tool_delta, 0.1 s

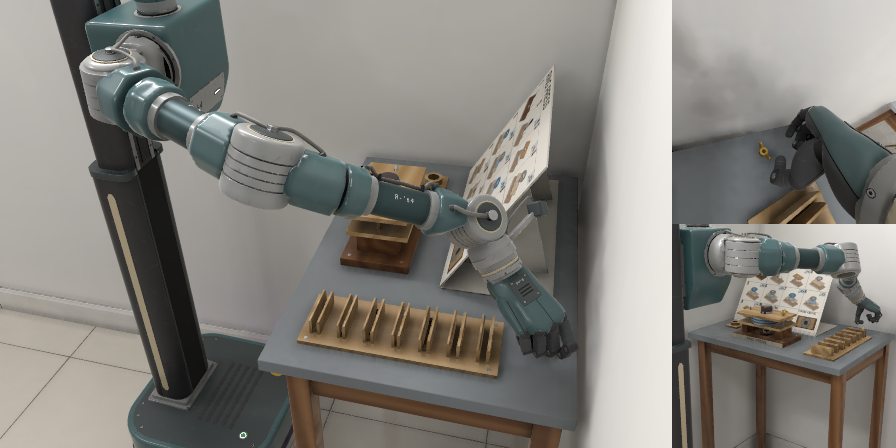R 277 724 714, 21 98 5, 49 -6 -87, 19, tips 17 23 106, 17 71 107, 6 44 74, -10 40 66, -21 40 59. Base. Camera 1540, -3 56 83, 100 5 0

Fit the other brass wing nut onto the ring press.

R515496513500501501500t500500500i500500500m500500500l499500499 B500500500
